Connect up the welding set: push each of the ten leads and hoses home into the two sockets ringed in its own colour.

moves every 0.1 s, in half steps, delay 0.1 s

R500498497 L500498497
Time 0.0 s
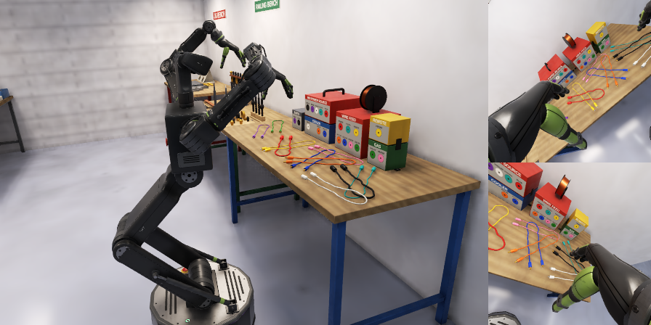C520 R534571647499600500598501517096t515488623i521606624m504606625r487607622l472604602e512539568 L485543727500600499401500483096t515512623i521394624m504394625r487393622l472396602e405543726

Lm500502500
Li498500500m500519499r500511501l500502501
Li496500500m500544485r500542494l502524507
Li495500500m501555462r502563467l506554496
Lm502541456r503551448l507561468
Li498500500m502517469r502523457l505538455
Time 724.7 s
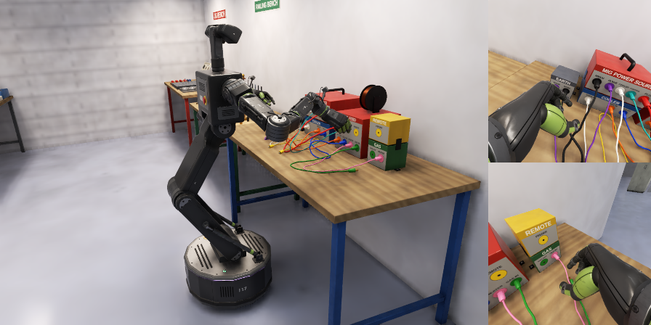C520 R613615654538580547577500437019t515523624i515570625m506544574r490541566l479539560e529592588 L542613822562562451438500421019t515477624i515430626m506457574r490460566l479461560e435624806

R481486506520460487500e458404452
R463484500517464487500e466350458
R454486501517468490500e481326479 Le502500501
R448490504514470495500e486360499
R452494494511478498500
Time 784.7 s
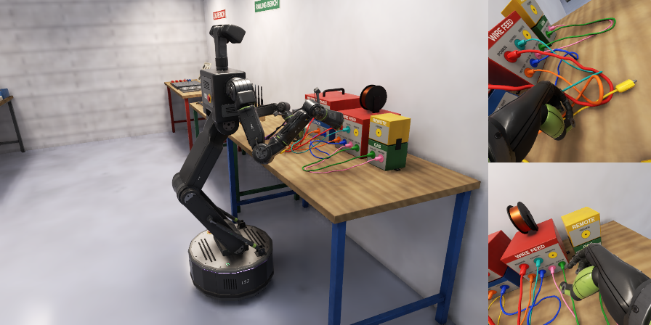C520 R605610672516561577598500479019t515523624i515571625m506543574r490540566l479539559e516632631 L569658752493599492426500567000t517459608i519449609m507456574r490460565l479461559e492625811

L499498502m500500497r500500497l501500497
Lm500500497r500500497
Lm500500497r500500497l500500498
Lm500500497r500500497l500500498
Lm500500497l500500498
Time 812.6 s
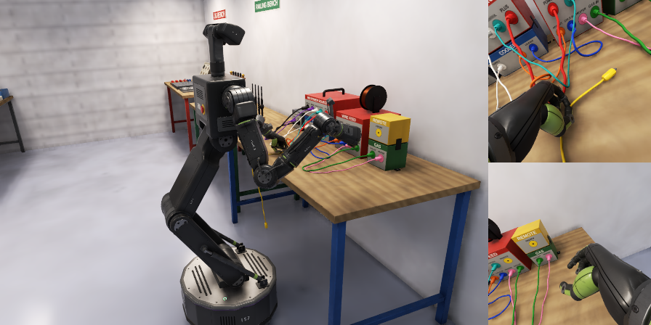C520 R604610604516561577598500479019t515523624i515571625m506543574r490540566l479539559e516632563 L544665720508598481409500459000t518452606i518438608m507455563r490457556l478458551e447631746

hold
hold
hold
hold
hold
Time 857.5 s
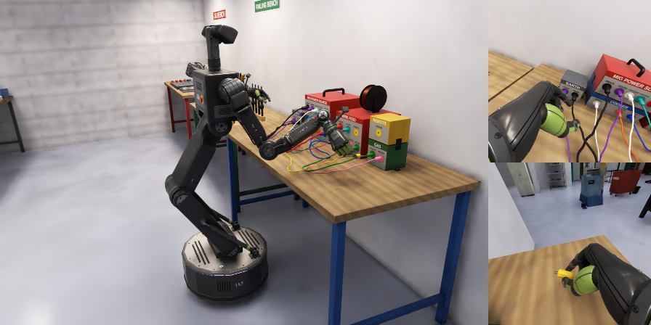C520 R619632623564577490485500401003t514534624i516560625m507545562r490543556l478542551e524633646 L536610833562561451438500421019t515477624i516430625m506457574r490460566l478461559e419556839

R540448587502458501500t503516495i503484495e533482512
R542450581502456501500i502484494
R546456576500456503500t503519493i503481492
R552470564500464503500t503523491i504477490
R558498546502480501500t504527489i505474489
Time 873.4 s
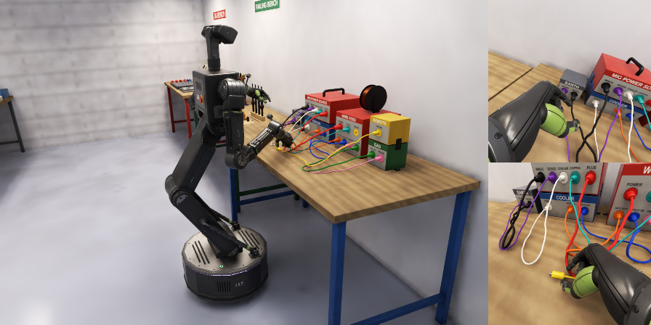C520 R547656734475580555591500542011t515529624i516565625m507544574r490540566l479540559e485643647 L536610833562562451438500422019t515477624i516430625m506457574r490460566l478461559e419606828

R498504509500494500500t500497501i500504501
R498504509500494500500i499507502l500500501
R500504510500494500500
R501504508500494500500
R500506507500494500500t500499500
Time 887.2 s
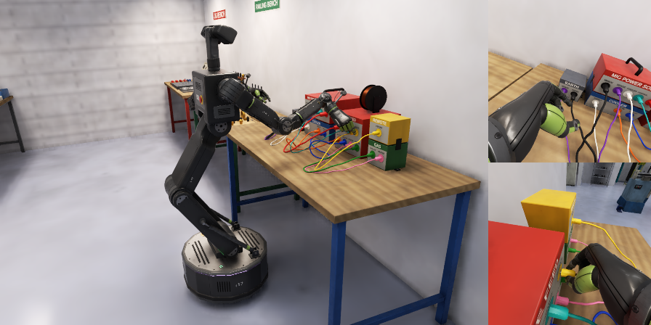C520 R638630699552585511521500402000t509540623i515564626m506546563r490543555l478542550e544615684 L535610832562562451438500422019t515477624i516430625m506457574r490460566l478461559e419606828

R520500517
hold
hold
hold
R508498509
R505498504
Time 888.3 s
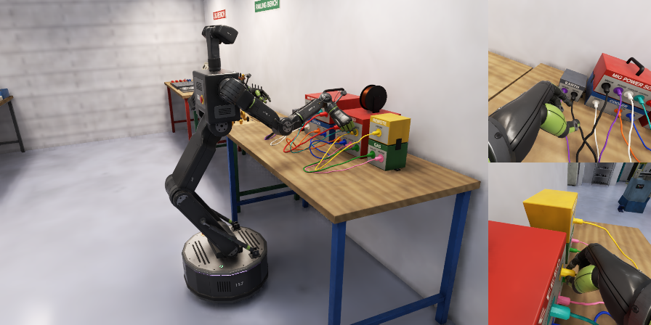C520 R639630699552585511522500402000t509540623i515565627m506546563r490543555l478542550e544616684 L536610833562562451438500422019t515477624i516430625m506457574r490460566l478461559e419606828

Rt500495500i500505500
Rt503484500i500509498m500498504r500498504l500498504
Rt505486501i501507498m500497505l500499503
Rt505490501i501500499m500498507r500498507l501498506
R496496495i500496500m500500506r500500504l501499503
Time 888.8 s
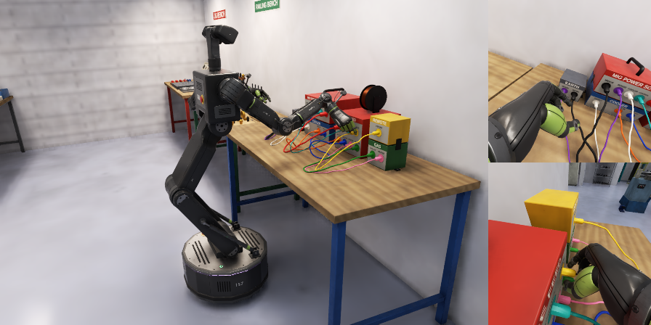C520 R639630700552584512522500403018t511527623i515574625m506544566r490542559l478540553e544616684 L536610833562562451438500422019t515477624i516430625m506457574r490460566l478461559e419606828

R489488492m500501506r500500502l500500502
R478478489t501500500r500500502l500500502e497508488
R455466480t501500500
R436456472501498498500r500500502
R426462465504484495500r500500502l500500502
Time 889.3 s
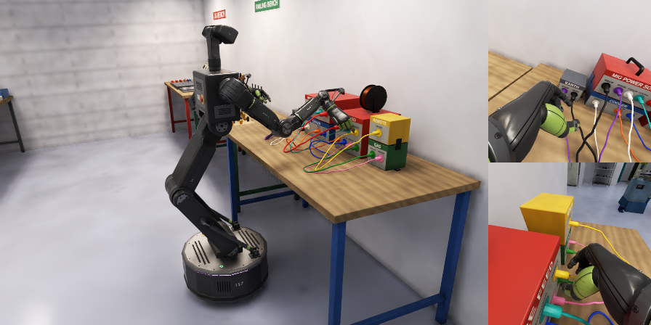C520 R634626697552584512522500403019t514523624i515571625m507544574r490541564l478539558e542618681 L536610833562562451438500422019t515477624i516430625m506457574r490460566l478461559e419606828

R429472458504466491500
R443482456507452488500r500499501e452552403
R460488460508444486500r500499501e452540390
R467492461511440486500l501500500e447530394
R466490458513440485500e442522397
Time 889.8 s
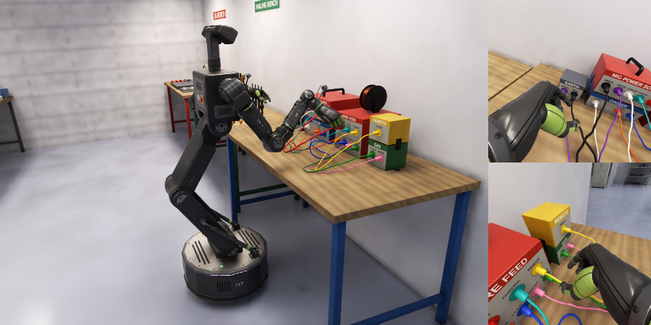C520 R617619689552579533554500416019t515523624i515571625m507544574r490540566l478539559e530631661 L536610833562562451438500422019t515477624i516430625m506457574r490460566l478461559e419606828

R461484451514442488500
R456480445516442489500
R452478440516446492500
R451478439515452493500
R454476448512462494500
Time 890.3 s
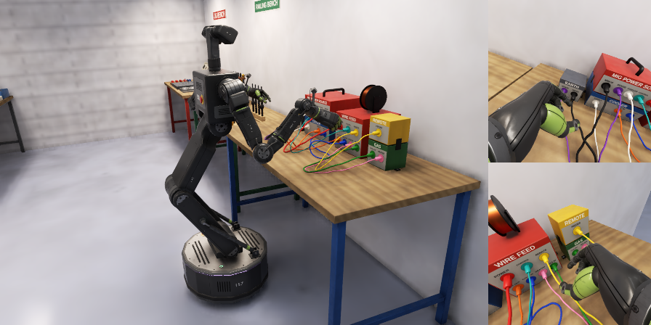C520 R605615677532568566590501456019t515523624i515571625m507544574r490540566l479539559e515634633 L536610833562562451438500422019t515477624i516430625m506457574r490460566l478461559e419606828

R458480456510470497500
R470486470507480498500
R481492481506490499500
R492498491502496501500
hold
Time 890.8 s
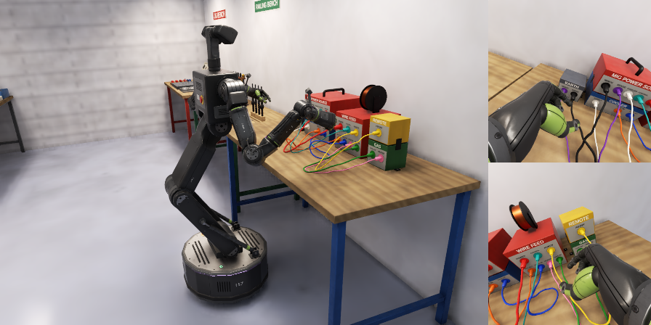C520 R596610667517561577598500478019t515523624i515571625m507544574r490540566l479539559e506631622 L536610833562562451438500422019t515477624i516430625m506457574r490460566l478461559e419606828

hold
hold
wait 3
R499500502
hold
hold
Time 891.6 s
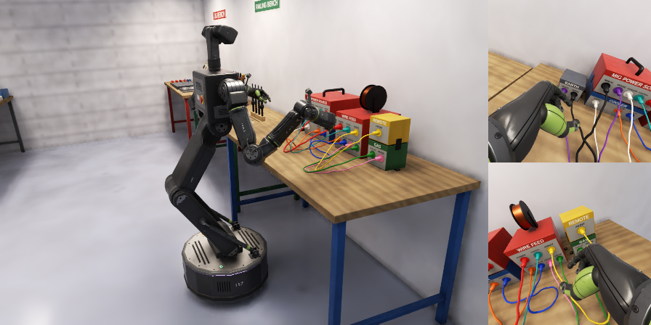C520 R595610667517562577598500479019t515523624i515571625m507544574r490540566l479539559e506631622 L536610833562562451438500422019t515477624i516430625m506457574r490460566l478461559e419606828

hold
hold
hold
hold
hold
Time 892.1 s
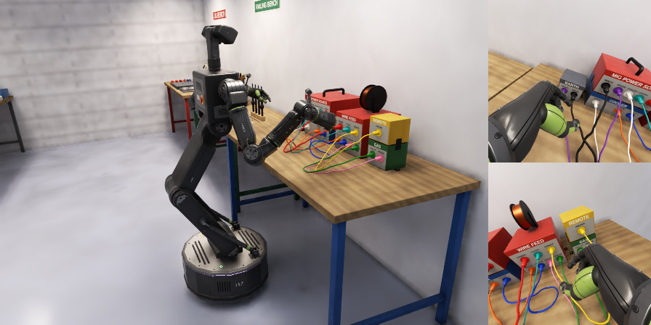C520 R595610667517562577598500479019t515523624i515571625m507544574r490540566l479539559e506631622 L536610833562562451438500422019t515477624i516430625m506457574r490460566l478461559e419606828

hold
hold
hold
hold
hold
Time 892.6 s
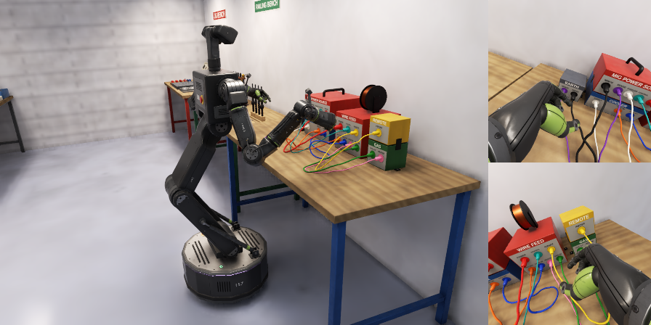C520 R595610667517562577598500479019t515523624i515571625m507544574r490540566l479539559e506631622 L536610833562562451438500422019t515477624i516430625m506457574r490460566l478461559e419606828

done
